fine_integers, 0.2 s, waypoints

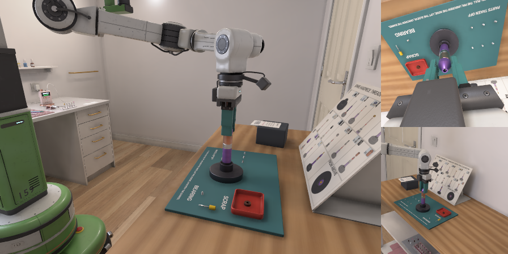R 876 7 152, 0 0 -100, 4 100 0, 31. Base. Camera 965 -584 340, -31 90 -29, 95 32 0
87601,651,15168,-693,-31406,-7,3053,0,0,0

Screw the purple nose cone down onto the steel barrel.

87589,641,15209,6672,-30764,77,3053,2,4,0
